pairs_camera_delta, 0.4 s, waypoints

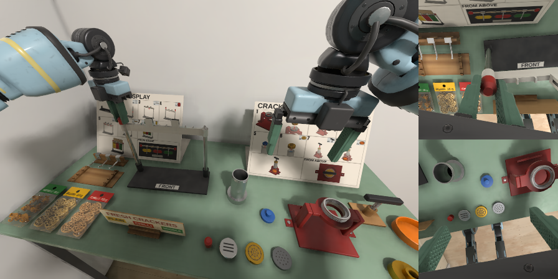R 187 24 303, 0 81 59, 99 10 -13, 110. L -292 -68 497, -1 82 58, 91 24 -33, 21. Base. Camera 492, 0 -81 -59

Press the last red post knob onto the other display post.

R: position x=+0 y=+0 z=+0 | L: position x=-1 y=+3 z=+1 rotation rx=+0.5 ry=+0.0 rz=+0.0 grip=+24 | base forward=+0 left=+0 turn_left=+0.0
